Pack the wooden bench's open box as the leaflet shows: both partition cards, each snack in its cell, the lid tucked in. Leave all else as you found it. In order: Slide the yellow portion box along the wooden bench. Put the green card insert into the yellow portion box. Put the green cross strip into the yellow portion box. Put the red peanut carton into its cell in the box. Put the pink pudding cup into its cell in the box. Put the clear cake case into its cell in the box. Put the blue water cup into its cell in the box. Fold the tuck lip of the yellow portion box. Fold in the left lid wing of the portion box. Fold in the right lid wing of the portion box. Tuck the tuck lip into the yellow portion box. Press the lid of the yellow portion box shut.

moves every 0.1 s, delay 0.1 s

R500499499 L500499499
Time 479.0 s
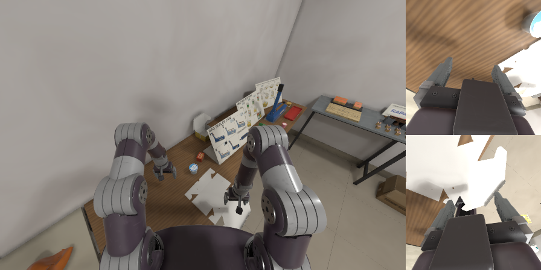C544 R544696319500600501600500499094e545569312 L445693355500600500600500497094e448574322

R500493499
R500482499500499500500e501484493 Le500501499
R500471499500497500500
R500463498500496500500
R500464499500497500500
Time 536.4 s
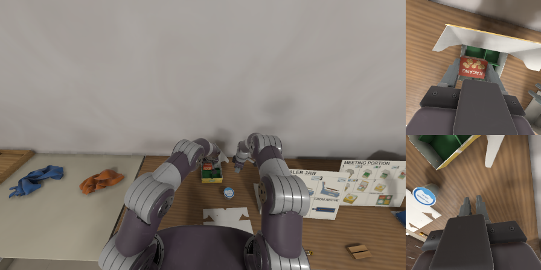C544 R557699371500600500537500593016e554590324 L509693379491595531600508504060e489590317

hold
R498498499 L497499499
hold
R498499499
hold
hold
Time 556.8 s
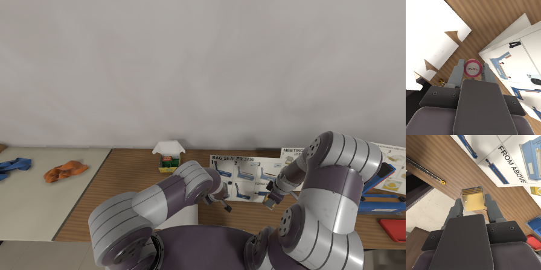C544 R585677315500600501564499577053e573556289 L509699326483595525582500558043e497584290

B511558501
B510555501
B509552501
B509549502
B508545502
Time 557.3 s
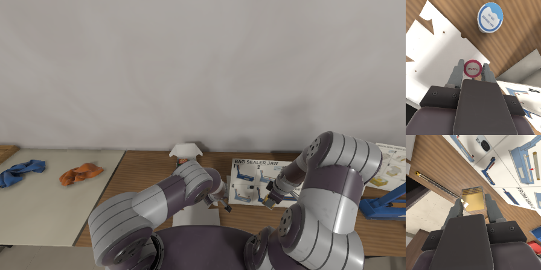C544 R585677315500600500564499577053e572556289 L510699326483595524582500558043e496584290

B507542501
B507537501
B507533501
B505528500
B504524500
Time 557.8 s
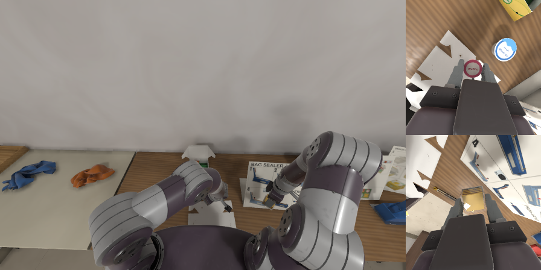C544 R585677315500600501564499577053e571556289 L510699326483595524582500557043e495584290

B503520501
B503516501
B502510500
B501505500
hold
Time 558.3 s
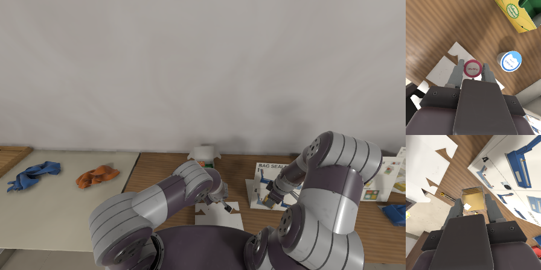C544 R585677315500600501564499577053e570556290 L510699326483595524582500557043e494584290

hold
hold
hold
hold
L497493510500503500500
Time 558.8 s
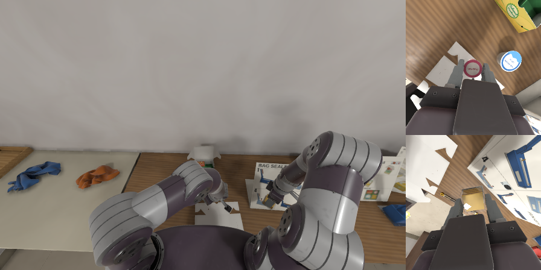C544 R585677315500600501564500577053e569556290 L509699326483595525582500558043e493584290

L497487522500507500500
L499488534500510500500
L500492543500512500500
L501495549501513500500
L501495550501513499500
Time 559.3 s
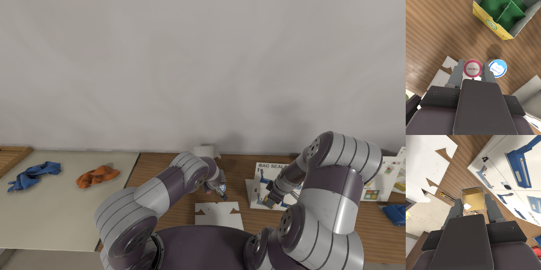C544 R585677315500600501564499577053e569556290 L509695343487596526590501544043e491582297

L501495549502513499500
L501495549502513500500
L501495548501513500500
L502495548501513499500
L502496548502512499500
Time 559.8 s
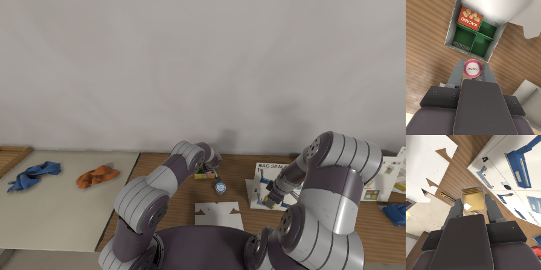C544 R585677315500600501564499577053e569556290 L509693369493596529598500521043e489586311

L501496547502512500500
L501496539501510500500
L501496528501508499500
L500497515
hold
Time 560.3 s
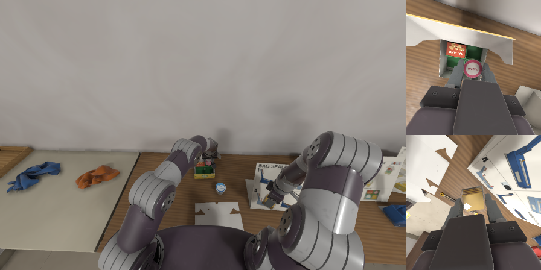C544 R585677315500600501564499577053e569556289 L510692389499595530600500503043e486593321

hold
hold
hold
hold
L498504508
L498510515
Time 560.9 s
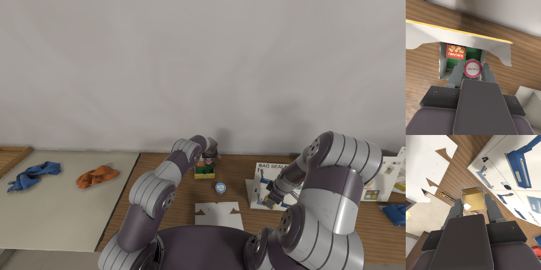C544 R585677315500600501564500577053e569556289 L510692389499595531600500503043e486594322

L498515513
L499517507
L499518502501500500500
L499520499
L499522498
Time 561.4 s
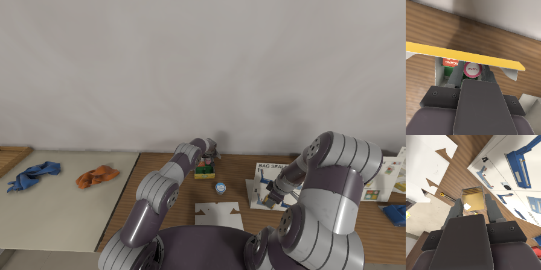C544 R585677315500600501564500577053e569556289 L510700395499595531600500503043e486604326

L499522499
L499517500
L499512499
L499506499
hold
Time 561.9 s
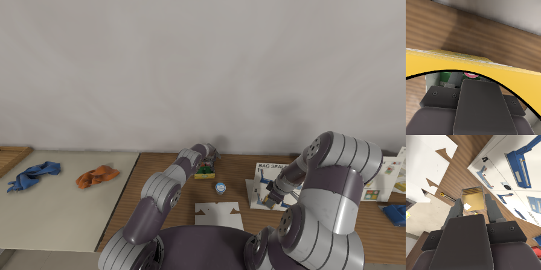C544 R585677315500600501564500577053e569556289 L510711395499595531600500503043e487613327

hold
hold
hold
L499499499500500500510
L499499499500500500504
hold
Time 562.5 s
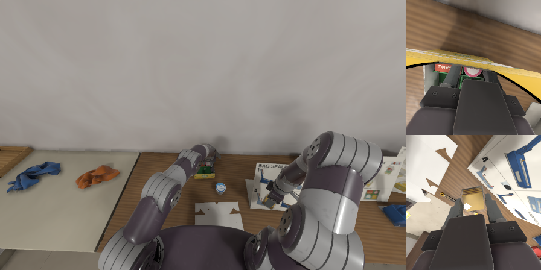C544 R585677315500600501564500577053e569556289 L510711395499595531600500503051e487614327

hold
R492500503500498500500 L499492496
R480503509500495500500 L499480492
R467506516500492500500 L496469488499500500500
R457508521501490500500 L490463483498500500500
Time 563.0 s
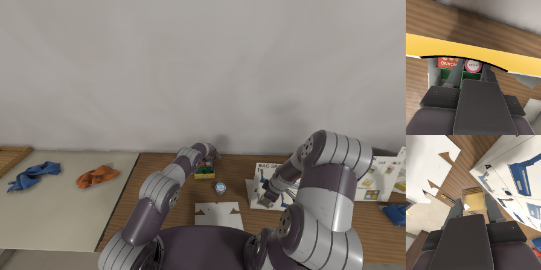C544 R579678318500600500560500580053e567557291 L509706393499595531600500503047e487609326

R452509525501489500500 L482460478496501500500
R451509527501489501500 L475461475493501500500
R452510529500488501500 L469462474491501500500
R454509531500488501500 L466465474491501501500
R456508534501488501500 L461472477490501501500
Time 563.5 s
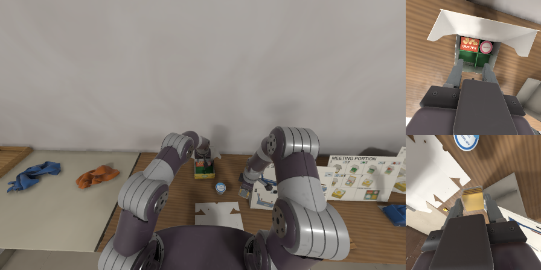C544 R555684332501600499542500591053e554562303 L498686381500598522600500501047e480586321

R457508535501488502500 L454483482489502500500
R459508538501488502500 L451497491489502500500
R461508540501488501500 L452511500490502500500
R462508542501488501500 L457518505492501500500
R463507542501488501500 L467518506494501501500
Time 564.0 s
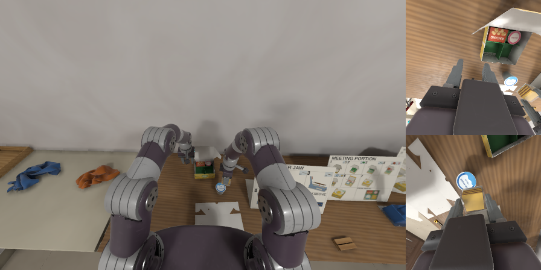C544 R533689352501600500521500598053e540572314 L474684376501600504600499498047e467578321

R465507542501488501500 L480512504496501501500
R465507542501488501500 L492505500
R469506538501489501500
R475504531501491501500
R483503521501495501500
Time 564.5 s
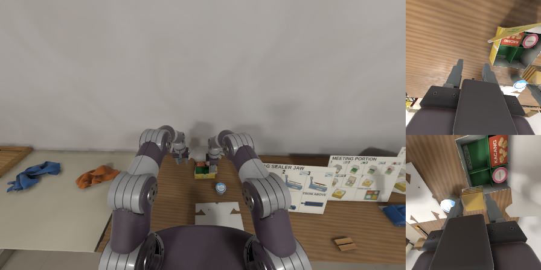C544 R515693373500600499500501600053e530587323 L467688377500600500600500497047e462584325

R492501509501498500500
L500499499
hold
hold
hold
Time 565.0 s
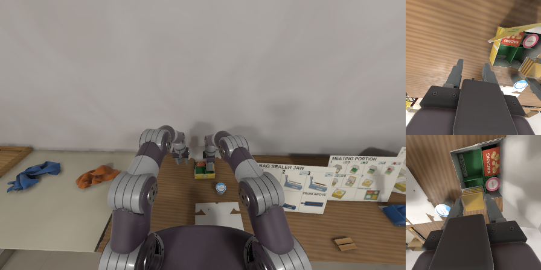C544 R512694377500600500497500600053e528592326 L467688377500600500600500497047e462584325

hold
hold
R501499499 L501499499
R502499499 L502499499
hold
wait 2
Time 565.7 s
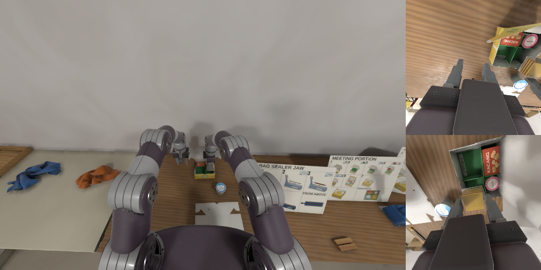C544 R512694378500600500497500600053e528592326 L467688378500600500600500497047e462584325

R500507502
R501514505500499501500
R501517505
R501517502501499500500
R500521500
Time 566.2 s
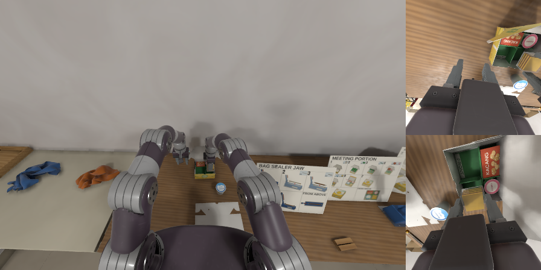C544 R512700379500600499496501600053e528598327 L467688378500600500600500497047e462584325

R500523499
R500521499
R500517499
R500509499
hold
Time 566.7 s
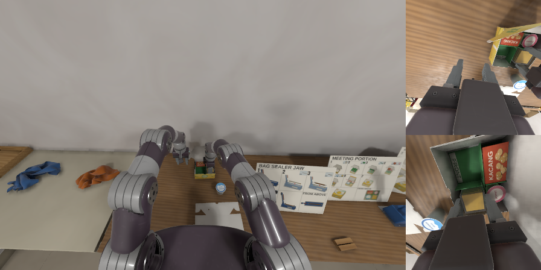C544 R512711379500600500495500600053e527607329 L467688377500600500600500497047e462584325

hold
hold
hold
R501499499500500500510 L500499499500500500539
R501499499500500500505
hold
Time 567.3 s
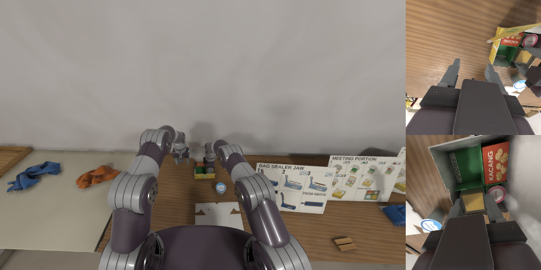C544 R512711380500600500495500600063e527608329 L467688377500600500600500497076e462584325

hold
R500497499
R500485499
R500471498
R500458498500502501500
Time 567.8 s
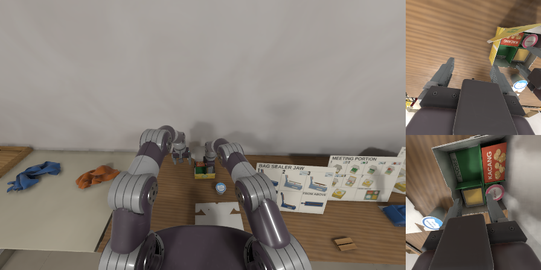C544 R512707380500600500495500600058e528606329 L467688377500600499600500497086e462584325

R501451499500504501500 L502499497
R502447499501505501500 L513500491502500500500
R506445499501506501500 L525501485503500500500
R520453498500508501500 L535501479504500500500
R534463498500508502500 L543502475504500500500
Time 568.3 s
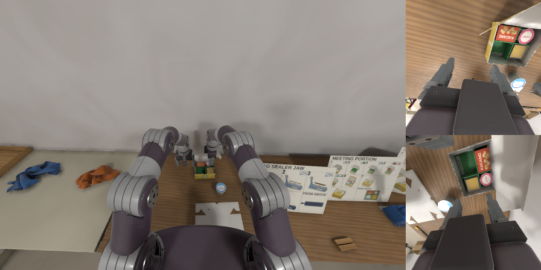C544 R514681380498600503504498600058e530585324 L475689373500600503600500497086e466583323

R546480497500508502500 L546502473504500500500
R551496497500508502500 L546503473504500500500
R548515498500508502500 L546503473504500500500
R539531498501508501500 L546503473504500499500
R523543498501507501500 L545503473505500499500
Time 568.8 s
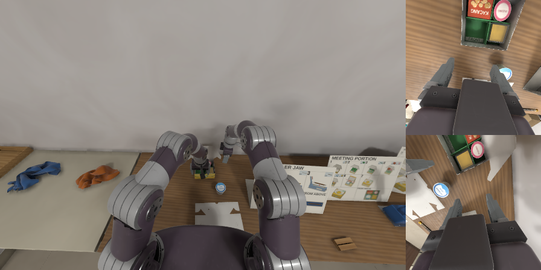C544 R537679379494600503519498598058e543577322 L499691360499599511600501497086e479579315

R510550499501507501500 L545503472505500499500
R502544499501506501500 L545502473504500499500
R500534499501504500500 L544502474504500499500
R499518499501502500500 L536503478503500499500
L527502483502500499500
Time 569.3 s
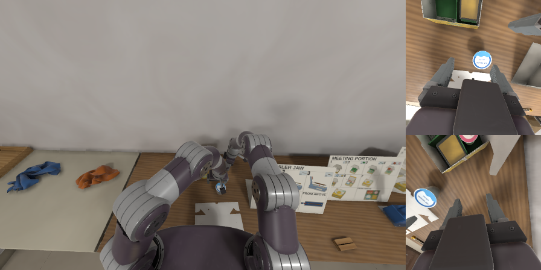C544 R542700379493600504529498596058e547592328 L523692346500598519600501498086e494580304

L515501490
hold
hold
L498499499
L499499499501500500500
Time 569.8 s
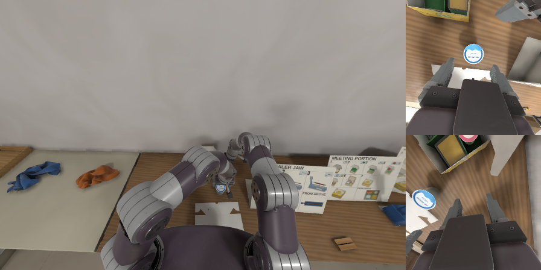C544 R542701379492600505529497596058e547593328 L529693343501598520600500498086e499581301

hold
hold
hold
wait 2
R499499499 L498499499
R498499499
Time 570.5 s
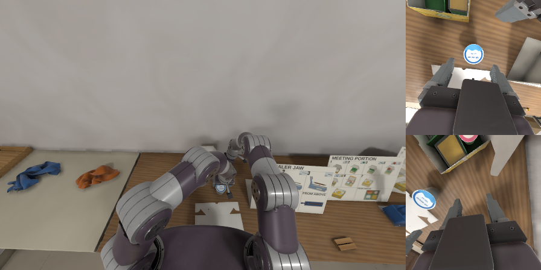C544 R542701379492600505529497596058e547593328 L529693343500598521600500498086e499581301

L498499499
hold
hold
hold
L500511503500501500500
L501524507
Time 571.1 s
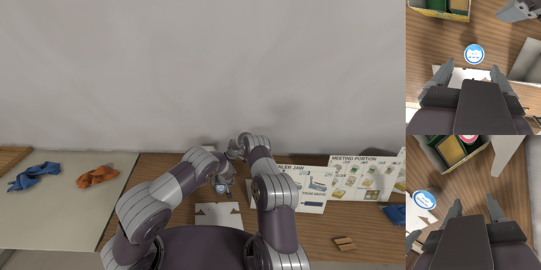C544 R541701379492600505529497596058e547593328 L528693343500598521600500498086e498581301

L500532508500501500500
L500533508500501500500
L499529506
L499523504
L499513502
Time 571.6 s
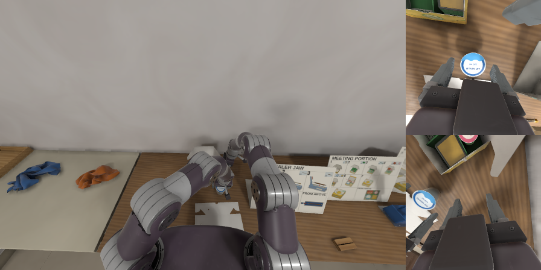C544 R541701379492600505529497596058e547593328 L529708347500598520600501496086e501595306

L499504500
hold
hold
hold
L499499499500500500472
hold
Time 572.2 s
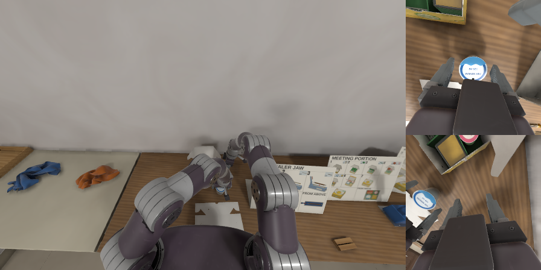C544 R541701379492600505529497596058e547593328 L529712348501598521600500496086e502598307

hold
hold
hold
hold
L499487499
L497474501
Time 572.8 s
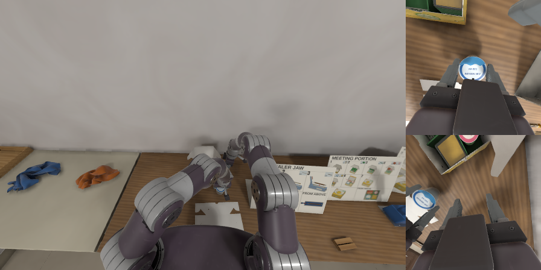C544 R541701379492600505529497596058e547593328 L529712348500598521600501496063e502598307

L490466509
L481464517500499499500
L474465524500497500500
L470469528500497500500
L466476532500497500500
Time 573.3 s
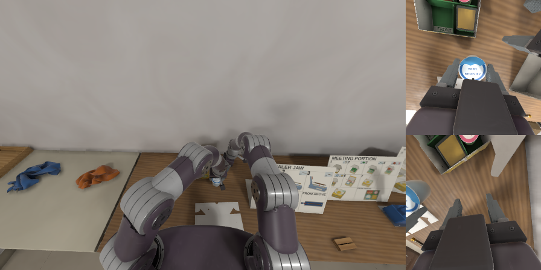C544 R541701379492600505529497596058e547593328 L520695356500598521600500498063e495585308

L464483533500497500500
L463491535501497500500
L464499533
L470503528501498500500
L477503521501498500500
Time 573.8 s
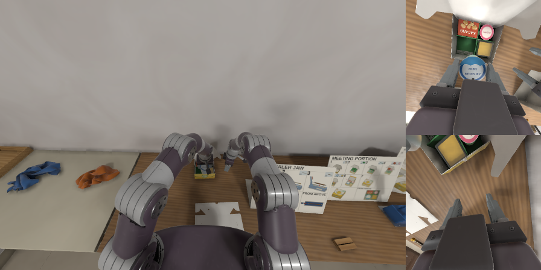C544 R541701379492600505529497596058e547593328 L502690374500598520600499502063e483582317

L488501511
L496499503
hold
hold
hold
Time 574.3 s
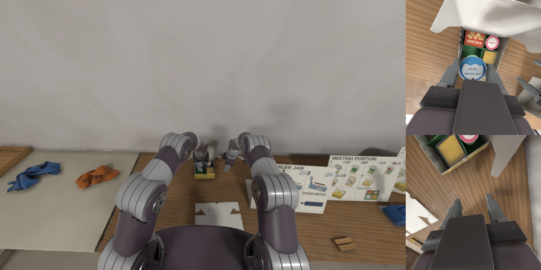C544 R541701379492600505529497596058e547593328 L497691378500598521600499504063e479585320

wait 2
L500505503
L499511507
L499514507
L499515504500501500500
L499518500
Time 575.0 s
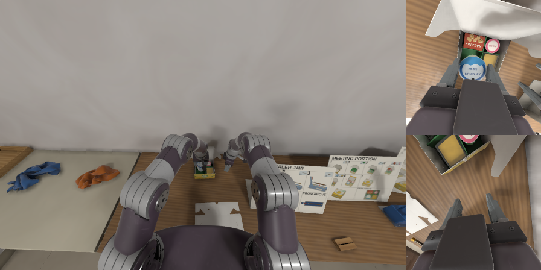C544 R541701379492600505529497596058e547593328 L497695381500598521600500504063e480589322

L500521498
L500523499
L500523499
L499519499
L499514498
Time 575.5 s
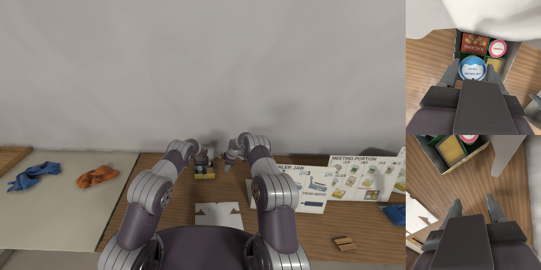C544 R541701379492600505529497596058e547593328 L497707381500598520600500503063e481599325

L500506499
hold
hold
hold
hold
R499499499500500500460 L499499499500500500510
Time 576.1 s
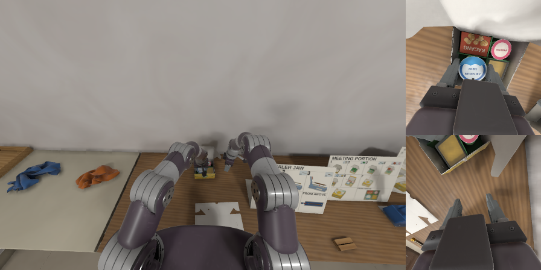C544 R541701379492600505529497596058e547593328 L497711381500598521600500503063e481602326

R499499499500500500460 L499499499500500500504
R500499499500500500462
hold
hold
hold
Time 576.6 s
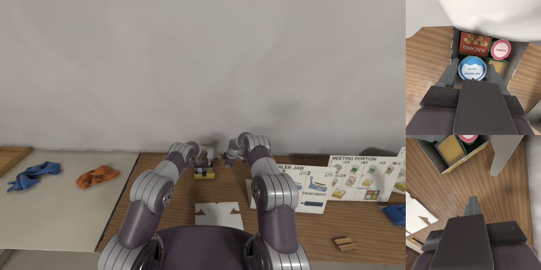C544 R542701379492600505529497596000e547593328 L497711381500598520600500503067e481602326

R496496499500503501500 L500492499
R490491498501507502500 L500479499
R485485498501511503500 L497467498
R481481498500515504500 L492458497499502499500
R479480501500517505500 L486454495498503498500
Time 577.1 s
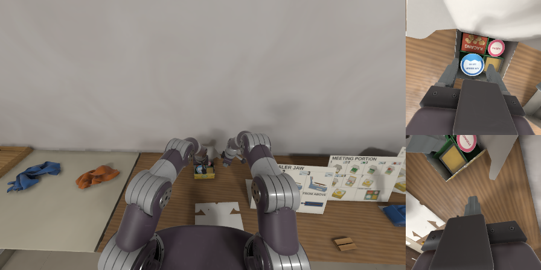C544 R537697379490599507541498591000e546590326 L497701381500598521600499502067e480596324

R479480503500517505500 L482453494497505497500
R479481505500517506500 L478453496497506496500
R480481507500517506500 L476454499499507494500
R481482509499517506500 L475463505501507491500
R482482511499517506500 L474476514505507489500
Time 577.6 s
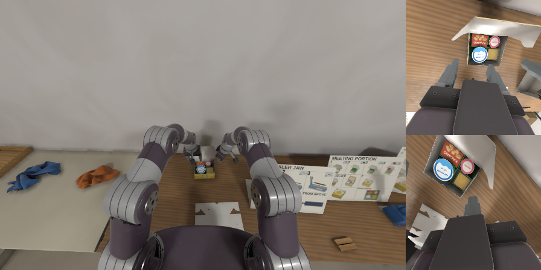C544 R526687382483598511568503574000e542584324 L486677380510598518599491492067e470576319

R482483513499516506500 L475491522508506487500
R483484515499516506500 L479501527510505487500
R484484518499517507500 L481509528511505487500
R485485519499517507500 L483513528512504487500
R485484521499517506500 L486513525512503488500
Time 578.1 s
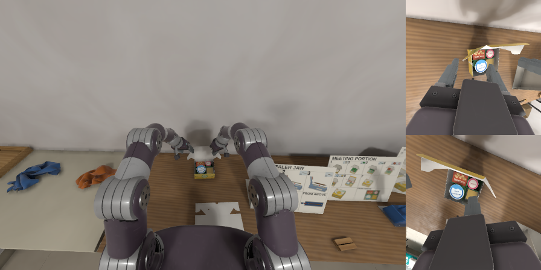C544 R517678390476596516586514549000e540583324 L475676392535589530593471478067e456578320

R486485521499516506500 L489510520510502491500
R488486519500515506500 L493506512507501494500
R490488515500512505500 L497503505
R494492509500507504500 L500500500501500499500
R498497503500503502500
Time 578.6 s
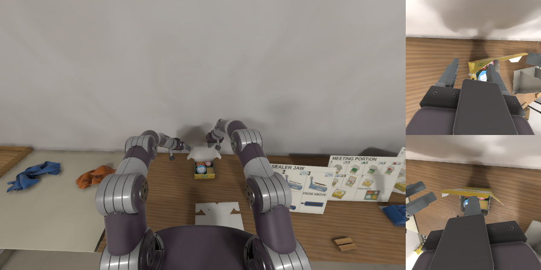C544 R510672400472594521594523524000e538585327 L470680400546580539588463471067e449590323

hold
hold
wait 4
R502499498 L502499498
hold
hold
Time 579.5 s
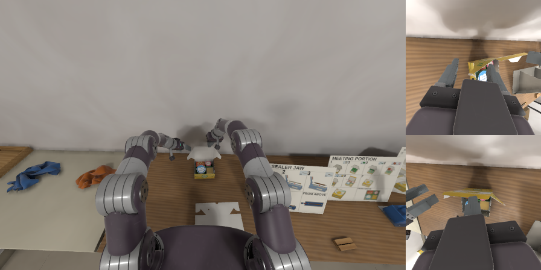C544 R510671401471593521594524523000e538586327 L471680400546579539588463471067e449590323

hold
R500504498 L501499499500500500460
R500509496 L501499499500500500460
R501511492 L500499499500500500460
R501510490 L500499499500500500463
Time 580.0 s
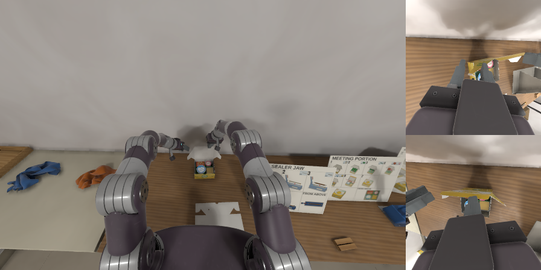C544 R510674400471593521594524523000e538587327 L471680400546579539588463471026e449590323

R501512491
R501512496
R501513498
R502512498
R507506490501500501500
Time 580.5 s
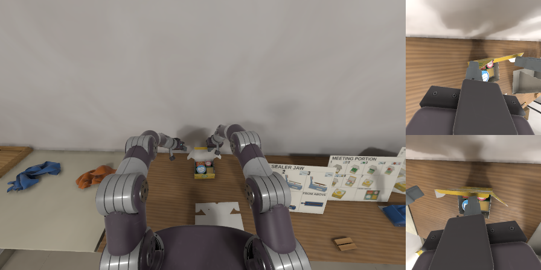C544 R511681397471593521594524523000e538588327 L471680400546579539588462471000e449590323

R515496485502499502500
R527487490505498505500
R536483499508498509500
R540490510510497511500
R538501517510497510500
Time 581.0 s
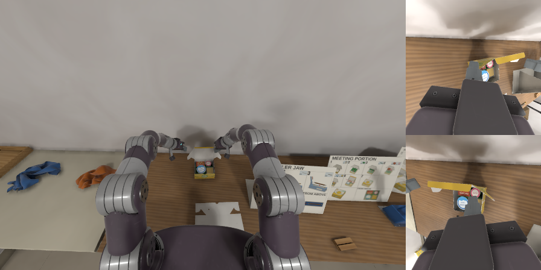C544 R523677395461588529591531528000e546583324 L471680400547579539588462471000e449590324

R530508518508498508500
R521507514506499506500
R511504507
hold
hold
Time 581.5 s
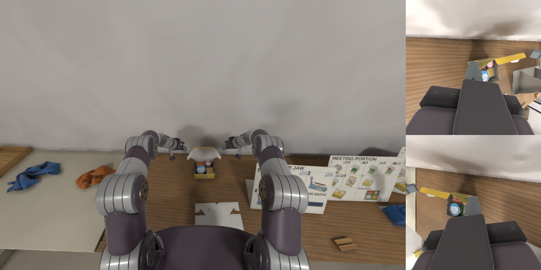C544 R535680402451579536586538534000e557592326 L471680400546580539588463471000e448590323

hold
hold
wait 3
R499499499
hold
hold
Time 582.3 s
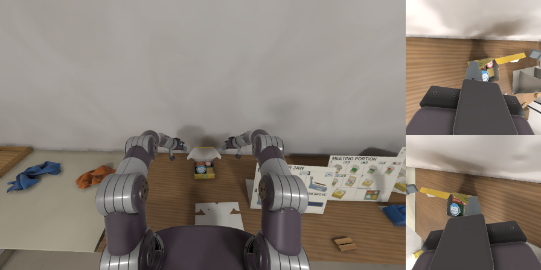C544 R535680402451580536586537534000e557592326 L471680400546580539588462471000e449590323

hold
R498509497 L500509497
R496518495 L501518495500501500500
R492520493 L506520494
R487516492 L511516493
